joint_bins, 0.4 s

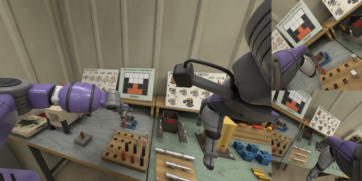R joints 151 29 -82 126 -93 97 -84, 408 -17 1103, 0 0 -100, 100 0 0, 96, tips 15 -12 123, 21 106 124, 4 106 125, -13 107 122. L joints -30 114 53 113 54 -62 74, 558 333 924, 6 8 -99, -96 -28 -8, 2, tips 15 -34 124, 17 -57 125, 7 -44 64, -10 -42 57. Torso joints 361. Base. Camera 187 46 1281, 82 46 -34, 49 -87 0

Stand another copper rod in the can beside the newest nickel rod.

129 128 128 128 129 128 128 255 128 128 128 128 128 128 128 128 128 128 128 128 106 170 136 48 149 157 101 0 128 128 128 128 128 128 128 127 127 128 127 127 127 128 128 128
